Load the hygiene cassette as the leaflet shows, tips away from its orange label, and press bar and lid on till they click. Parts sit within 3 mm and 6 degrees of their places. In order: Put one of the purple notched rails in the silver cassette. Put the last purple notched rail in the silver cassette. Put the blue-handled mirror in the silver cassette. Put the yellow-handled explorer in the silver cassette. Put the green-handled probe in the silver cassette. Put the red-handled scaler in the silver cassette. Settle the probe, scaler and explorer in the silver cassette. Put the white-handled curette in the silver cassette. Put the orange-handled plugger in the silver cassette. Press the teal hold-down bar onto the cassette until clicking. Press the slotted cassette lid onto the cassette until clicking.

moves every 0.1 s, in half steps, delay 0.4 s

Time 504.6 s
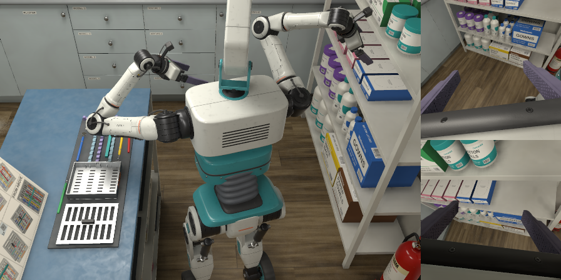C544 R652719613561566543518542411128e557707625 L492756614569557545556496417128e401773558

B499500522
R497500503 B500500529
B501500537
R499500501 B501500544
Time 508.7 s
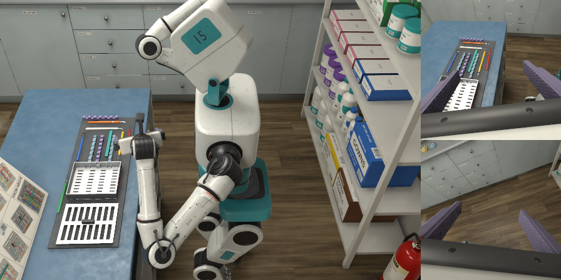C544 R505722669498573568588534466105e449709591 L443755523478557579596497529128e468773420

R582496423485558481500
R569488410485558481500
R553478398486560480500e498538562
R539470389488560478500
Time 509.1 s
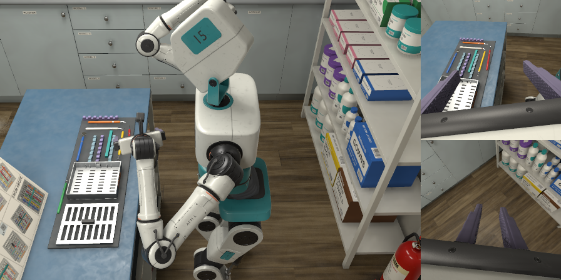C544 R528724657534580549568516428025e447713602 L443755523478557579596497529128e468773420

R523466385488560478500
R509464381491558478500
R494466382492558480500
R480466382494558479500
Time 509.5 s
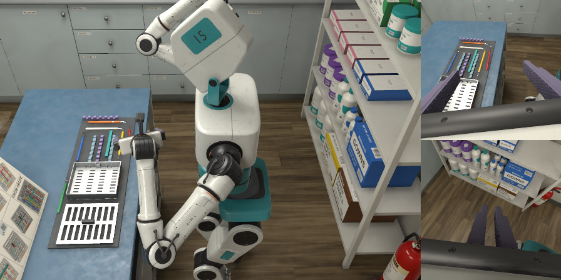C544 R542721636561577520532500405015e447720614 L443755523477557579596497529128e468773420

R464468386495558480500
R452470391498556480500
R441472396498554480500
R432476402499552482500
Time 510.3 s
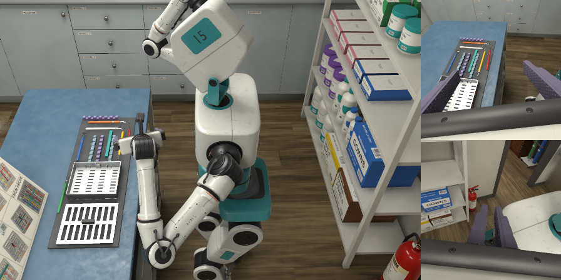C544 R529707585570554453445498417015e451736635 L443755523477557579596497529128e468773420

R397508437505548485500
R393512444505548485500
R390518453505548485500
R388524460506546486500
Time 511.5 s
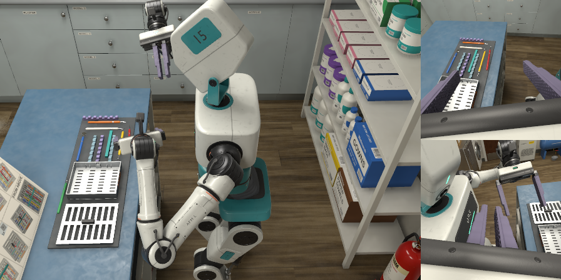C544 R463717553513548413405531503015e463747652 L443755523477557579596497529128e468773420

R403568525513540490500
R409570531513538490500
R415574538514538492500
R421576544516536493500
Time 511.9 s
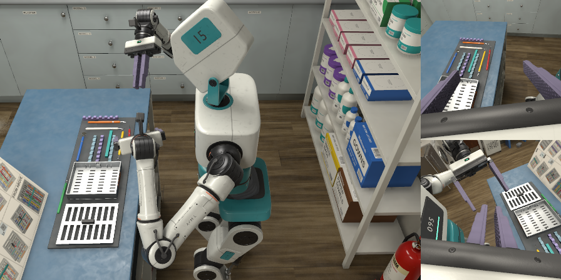C544 R440730555492554416414538533015e467750655 L443755523477557579596497529128e468773420

R425578549514534495500
R429578553514534495500
R435580559517534495500e517504512
R439580563519534496500e514502509
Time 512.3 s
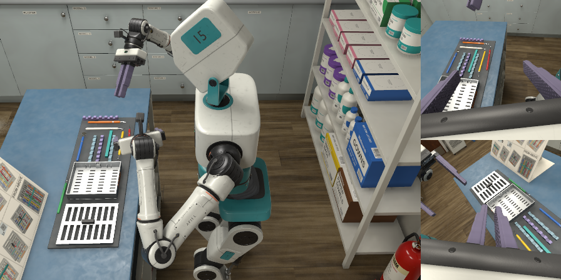C544 R421746563474564427430539559015e470752658 L442755523478557579596497529128e468773420

R443578568519532496500e513506507
R451580571519530496500
R458582575520530498500
R465580580521530499500
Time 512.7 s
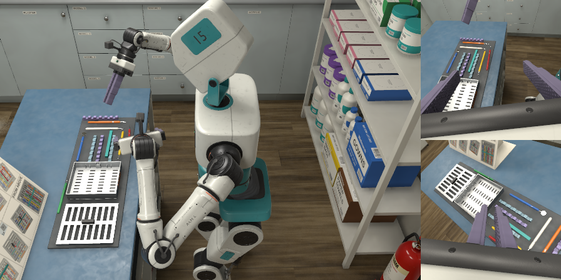C544 R406764575461573444449533579015e474754661 L443756523477557579596497529128e468773420

R471578583523528498500
R473578583523528498500
R476578583521526499500
R478572579518524499500
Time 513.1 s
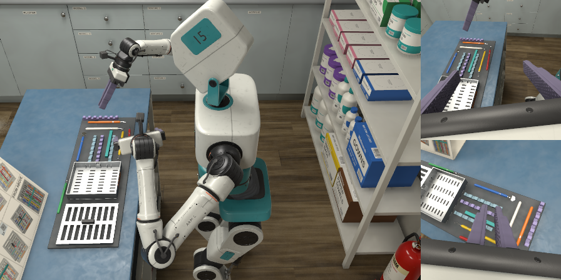C544 R395782591452581465470522593015e477756662 L443755523478557579596497529128e468773420

R484556562516520499500
R489536541511514500500
R494518520
R497506506503502500500
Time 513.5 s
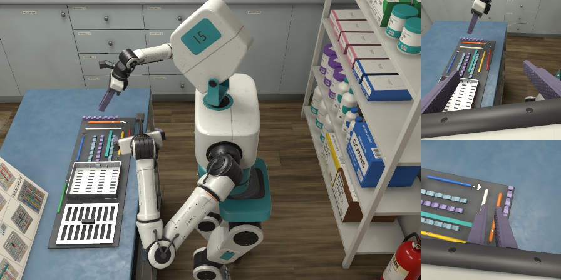C544 R390799610449585489489507599015e480759664 L443755523478557579596497529128e468773420

hold
hold
R492514497
R483528497500498500500
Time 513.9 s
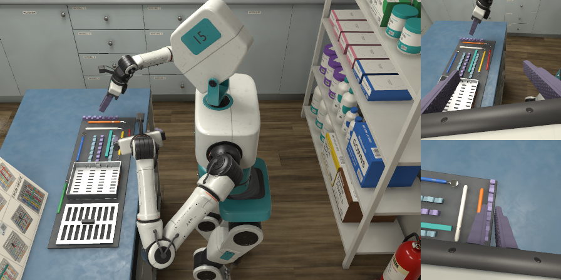C544 R388806617448586499498500600015e481761664 L443755523478557579596497529128e468773420

R477536496
R480534497
R487528498
R494522500
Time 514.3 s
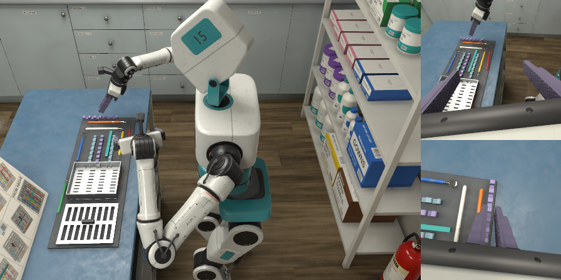C544 R386808617448586499498500600015e480761663 L443755523477557579596497529128e468773420

R499520499
R500518500500500500485
R500512500
hold
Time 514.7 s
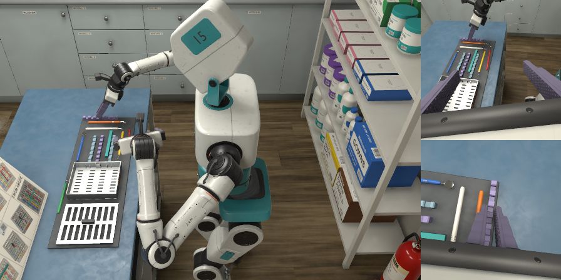C544 R383815616448586499497500600015e478765661 L443755523477557579596497529128e468773420

R500500500
R500496500
R500476500
R500452497500498500500
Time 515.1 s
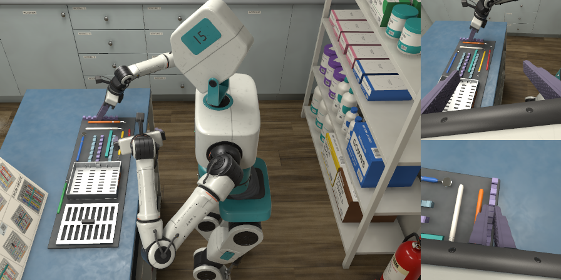C544 R383818616448586499497500600011e478766661 L443755523478557579596497529128e468773420

R502442479500490500500e492476500
R501446455500478500500
R502466424500464500500
R503486398500452500500
R503496387500446500500
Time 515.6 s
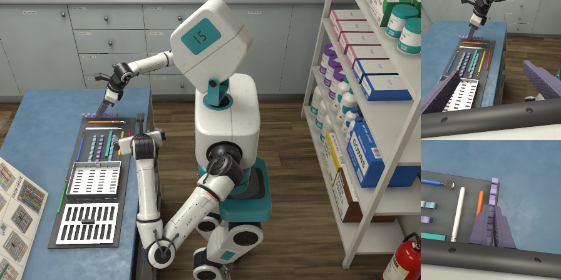C544 R383813616448586498496500600011e478764661 L443755523478557579596497529128e468773420

R505498386499446499500
R505498388499448499500
R505498388499446501500
R505500388499446501500
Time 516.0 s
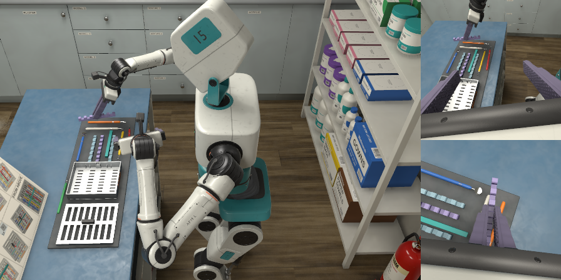C544 R383805597451586483466499594011e470763656 L443755523477557579596497529128e468773420

R506502390500448500500
R505504391500448500500
R505504391499448501500
R506504393499450501500
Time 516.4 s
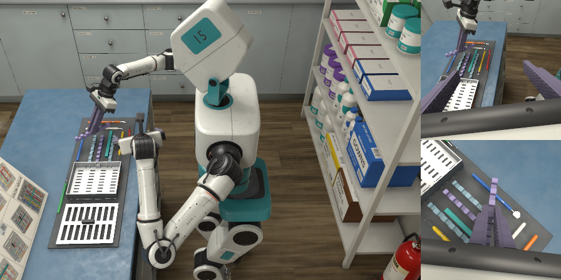C544 R384804575461586467435500576011e462764649 L442755523477557579596497529128e468773420

R505506394499450501500
R503506398500450500500
R504508405501454501500
R502504426500466503500
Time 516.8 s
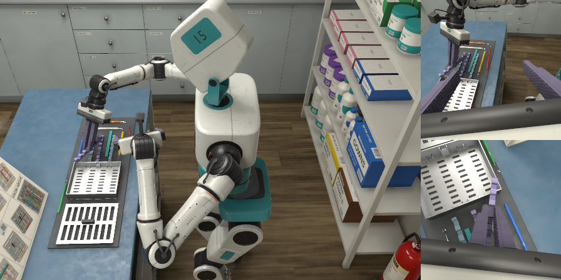C544 R385805551478586454410500544011e451765634 L442755523477557579596497529128e468773420

R501504452499478501500
R501500477499488501500
hold
R500500500
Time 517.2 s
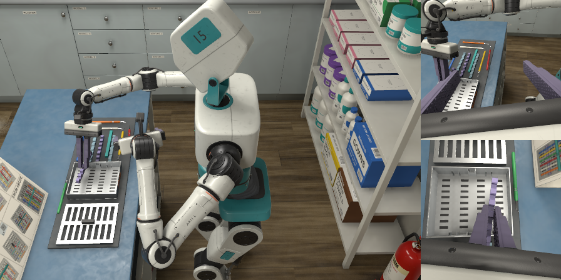C544 R386807526498586449400501504011e442763608 L442755523477557579595497530128e468773420

hold
hold
R497506500506500500500
R496510501511502500500
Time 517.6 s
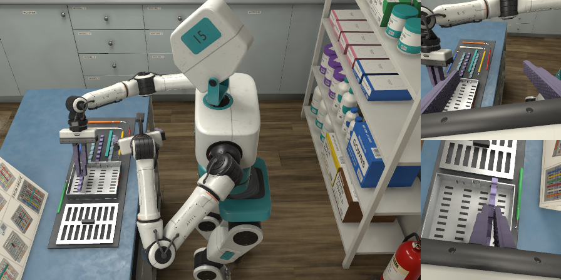C544 R386807522502586448400500496011e441762605 L443755523478557579596497529128e468773420

R499510501510502502500
R500510500
R499506499
R500504497
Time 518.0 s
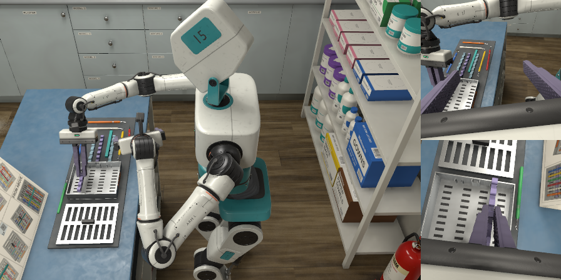C544 R386808522502587451400500497011e441762604 L443755523478557579596497529128e468773420

R500504497497500500500
R500506500494500500500
R500510500492500500500
R500514500492500500500
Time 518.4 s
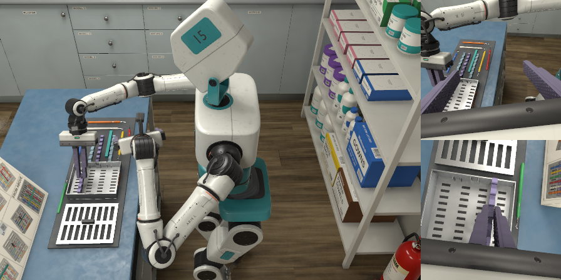C544 R385810521501589454400499498011e441761602 L442755523478557579596497529128e468773420

R500516500
R500520500
R500520500
R499520501500500500500
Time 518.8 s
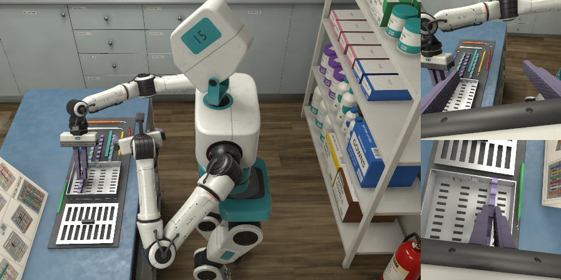C544 R385811522501586450400499498011e441763604 L443755523478557579596497529128e468773420

R499516501
R499508501
hold
hold
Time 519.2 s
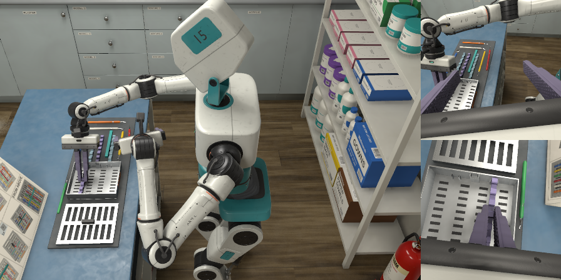C544 R386815522501586448400500497011e442766605 L443755523477557579596497529128e468773420

hold
R499504501500500500510
R499504501500500500507
hold
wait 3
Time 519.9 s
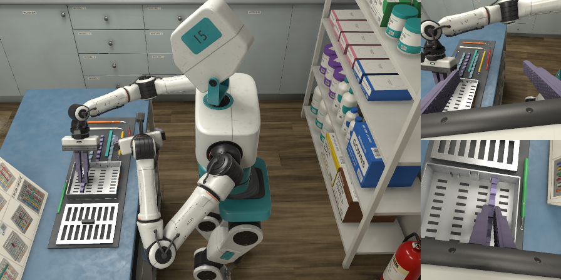C544 R386817522501586449400500497011e442767604 L443755523477557579596497529128e468773420

R501484499
R501462499
R502446517
R506442547
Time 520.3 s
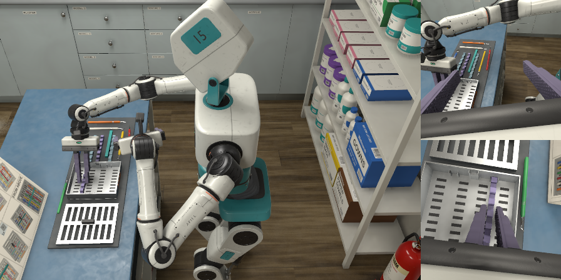C544 R385817522501586449400500497018e442767604 L442755523478557579596497529128e468773420

R509452577
R513468595
R515486604501498499508
R515502607
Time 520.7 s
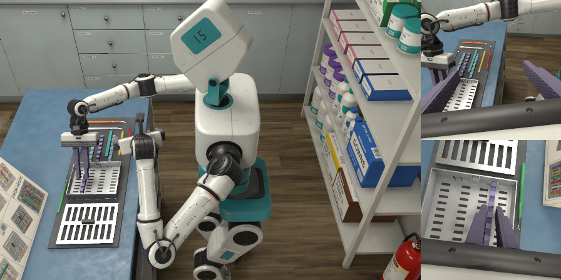C544 R386810523501586449400499497018e442764606 L442755523478557579596497529128e468773420

R515512604
R515522601501498499500
R512522585
R509518563
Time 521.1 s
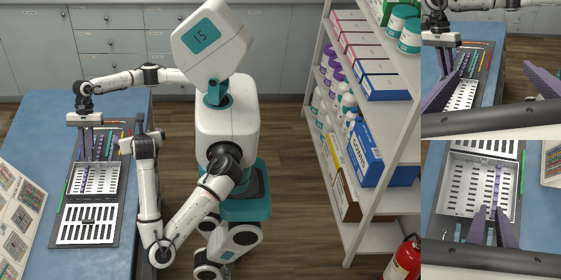C544 R388803543501586449400499497018e445762623 L443755523478557579596497529128e468773420

R505510537501500499500
R502504514
R500502503
hold
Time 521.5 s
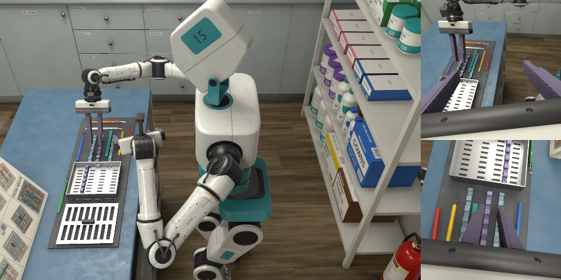C544 R392806564501586449400499497026e453764637 L443755523478557579596497529128e468773420

R500500500501500499494
hold
hold
hold
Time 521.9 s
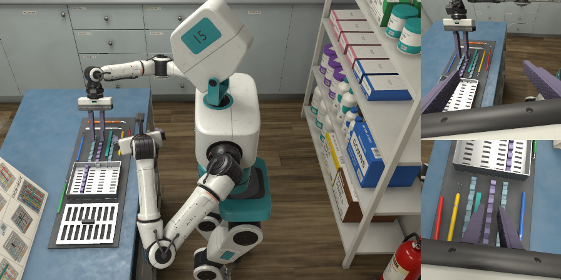C544 R392808569501586450400500497026e455765640 L443755523478557579596497529128e468773420

hold
hold
hold
hold
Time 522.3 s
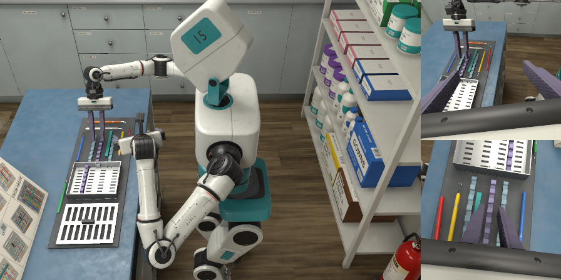C544 R392808569502587450400500497023e455765639 L443755523478557579596497529128e468773420

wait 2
R500520489
R501536480
R501538483
R500530492
R502526496
R500522497
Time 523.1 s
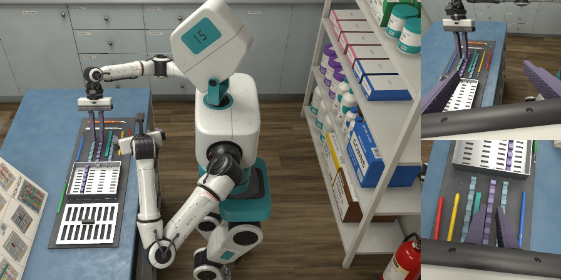C544 R392809568502587450400500497020e455765639 L443755523478557579596497529128e468773420

R500512500
hold
hold
R500502500500500500480
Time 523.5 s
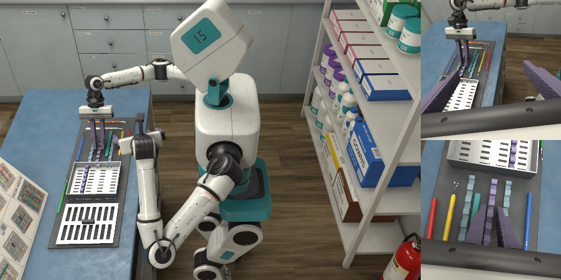C544 R393816566502587450400501497020e455769638 L443755523478557579596497529128e468773420

hold
R500500500
hold
hold
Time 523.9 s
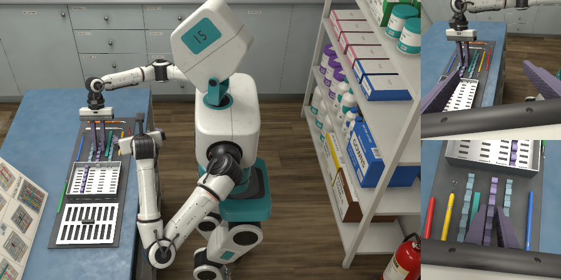C544 R393818566502587450400500497020e455769638 L443755523478557579596497529128e468773420

hold
R500496500
R500474500
R502452496
R506442480
R514446457
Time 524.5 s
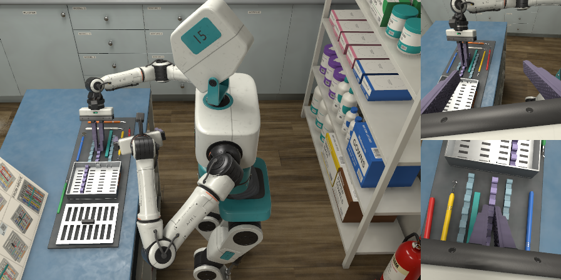C544 R393818566502587450400500497011e455769638 L443755523478557579596497529128e468773420

R523464429
R531486408
R533500398
R533506398
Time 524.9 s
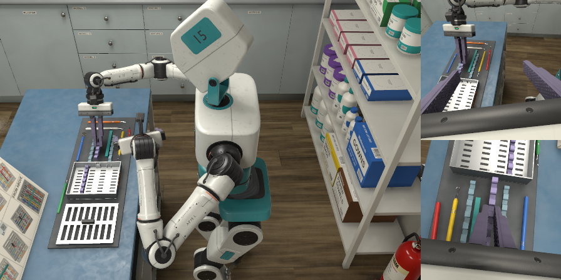C544 R394808563502587450400500497011e453765637 L443755523478557579596497529128e468773420

R533508401
R531510408499500501500
R525508427
R518506452
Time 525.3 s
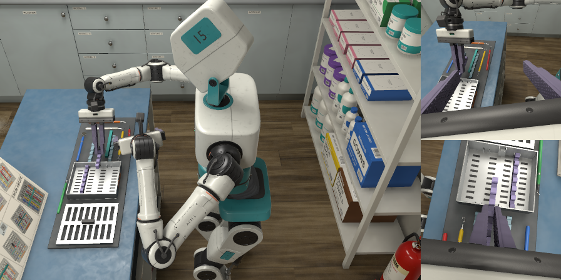C544 R399805545502587451400500497011e449765630 L443755523478557579596497529128e468773420

R508502476
hold
R500500500
hold
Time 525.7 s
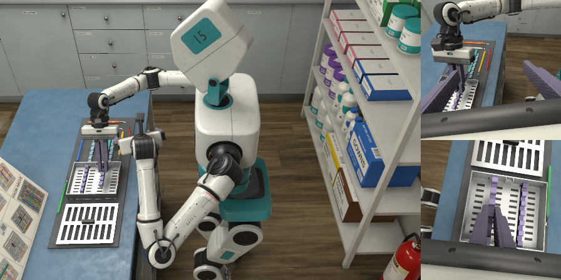C544 R406807524502587450400500497011e445767618 L443755523478557579596497529128e468773420

hold
R500506503506500500500
R500510503511500500500
R499510501511500500500
R500510500
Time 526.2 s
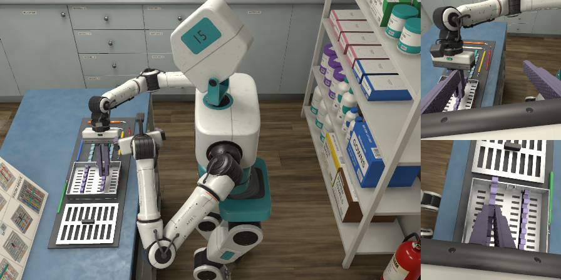C544 R407807522502587450400500497011e445767618 L443755523478557579596497529128e468773420

R500506497
R500504497
R500504497497500500500
R501508499494502500500
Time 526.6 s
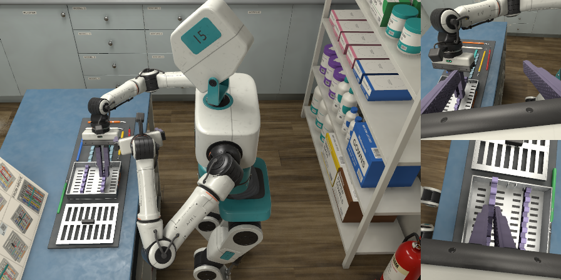C544 R406809523502589455400500497011e444765615 L443755523478557579596497529128e468773420

R500510500492500500500
R500512500492500500500
R500516500
R501520501
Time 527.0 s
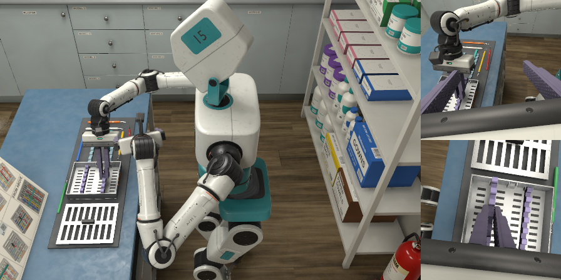C544 R406810522502589455400500497011e444766615 L443755523478557579596497529128e468773420

R500520500
R499516501
R500512500
R500508500
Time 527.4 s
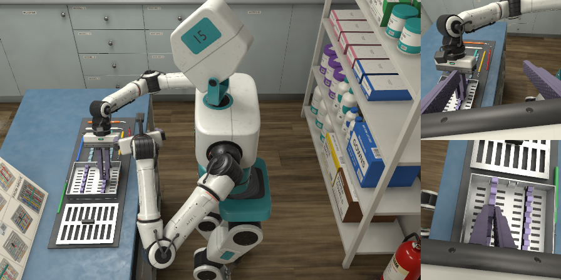C544 R407813522501587451400500497011e445769618 L443755523478557579596497529128e468773420

R500504500
hold
R499502501
hold
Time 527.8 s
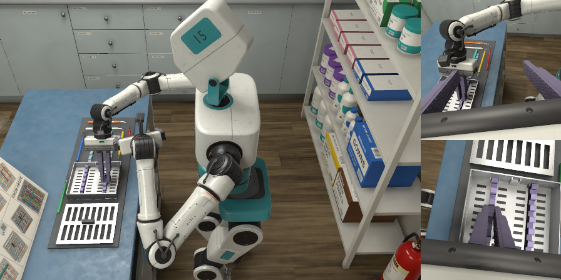C544 R407817522501587451400500497011e446771618 L443755523478557579596497529128e468773420

R499502501500500500510 L499502496500498500460
R500502500500500500507 L494510473496486496460
R500498500 L487520446492474491460
R500478500 L481532419488460487500
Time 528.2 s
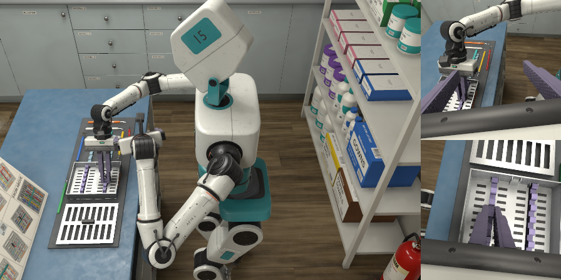C544 R407817522502587450400500497011e446771618 L443755523478557579596497529128e468773420

R496452504503500500500 L478540400486448483460
R478442521510500502500 L476542390484444483460
R458446540517500501500 L475544386482444481460
R437462559527500499500 L475544386482444481460
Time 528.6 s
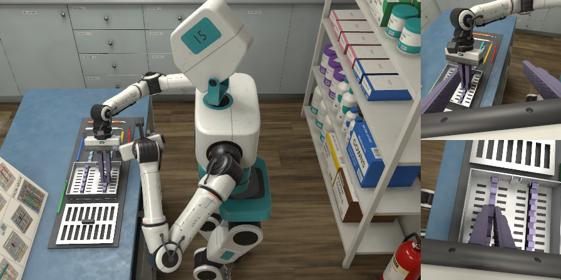C544 R407817523502587450400500497018e446771618 L440759515469561573590494543114e473771416

R427478571533500500500 L475544386482442481476
R421494577535500502500 L475544386484442483500
R418506577535500502500 L475544389484444483500
R421516574534500504500 L476546393484446483500
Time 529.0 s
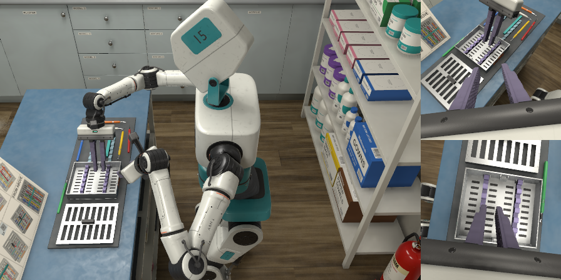C544 R400805529501591459400500497018e443763616 L435768491453574548563491577034e490764404

R426524570531500504500 L479548405485452484500
R443522556525500504500 L488548440490470490500
R464516537518500502500 L496542479
R481508518 L500524497
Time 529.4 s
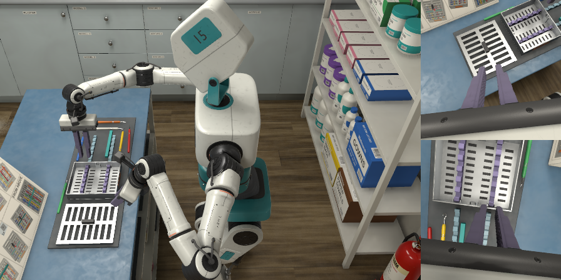C544 R383804546501599483400501497018e440751605 L429778466450585516524495597020e499757400

R491502505 L500508503
R497502503503500503500
hold
hold
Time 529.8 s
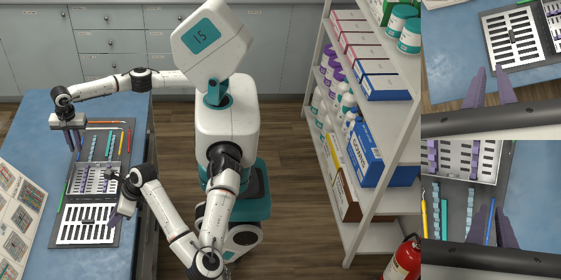C544 R373808556501600499400501497018e439747591 L427787455453588503505500600020e502757400

R500522500
R500542500
R500544500 L500500500
R500534500
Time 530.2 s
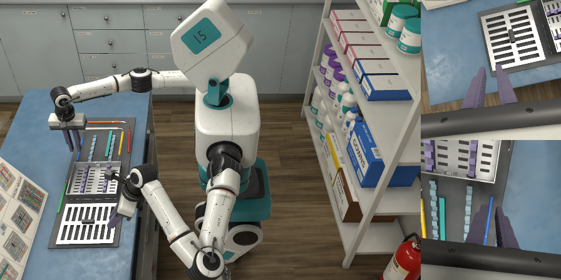C544 R372808557500600500400500497018e439746590 L427788456453588503506500600020e502756400

R499526499
R499522499500498500482
R500514500
hold
